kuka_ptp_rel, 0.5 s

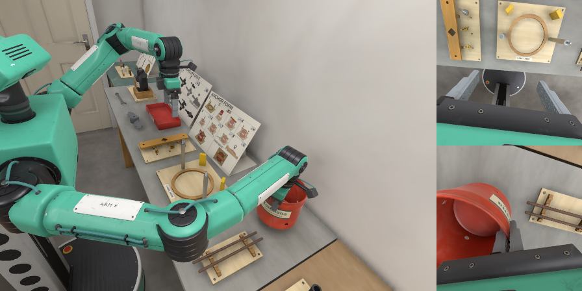R joints 96 37 -94 56 -86 92 -103, 763 -378 154, 1 0 -100, -85 -52 -1, 4. L joints 128 20 -97 94 -54 95 -107, 504 23 376, 0 0 -100, 1 -100 0, 104. Torso joints 570. Base. Camera 322 -752 768, 37 72 -58, 91 -40 8

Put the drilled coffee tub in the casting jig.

R: PTP_REL {A1 5.20, A2 8.13, A3 0.97, A4 24.90, A5 3.44, A6 3.97, A7 23.04}
R: GRIP(0.0)
L: PTP_REL {A1 -4.88, A2 11.90, A3 -5.59, A4 12.64, A5 -7.73, A6 -6.34, A7 -0.37}
L: GRIP(92.4)
